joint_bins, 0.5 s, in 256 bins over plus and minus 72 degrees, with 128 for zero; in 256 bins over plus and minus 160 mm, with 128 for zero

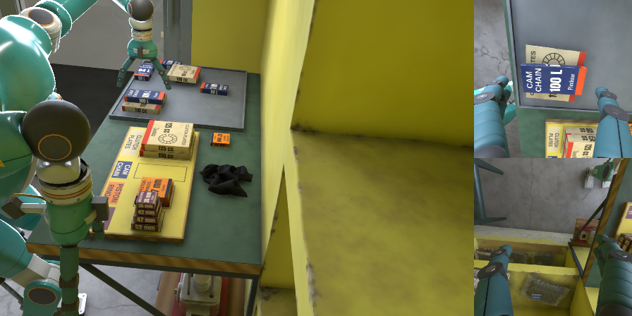R joints 131 127 -90 110 105 -102 -79, 340 -523 164, 0 -1 -100, 0 100 -1, 126, tips 0 -75 146, 12 74 147, -12 74 147. L joints 97 100 -58 136 -75 87 55, 362 281 86, 0 0 -100, 99 -13 0, 126, tips 0 77 145, 12 -76 145, -12 -76 146. Torso joints 376. Base. Camera 480 -931 654, 14 81 -57, 99 -11 9

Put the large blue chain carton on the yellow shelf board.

128 128 128 128 128 128 128 255 128 128 128 128 128 128 128 128 128 120 126 124 129 118 121 128 255 128 128 128 128 128 128 128 128 128 128 128 128 128
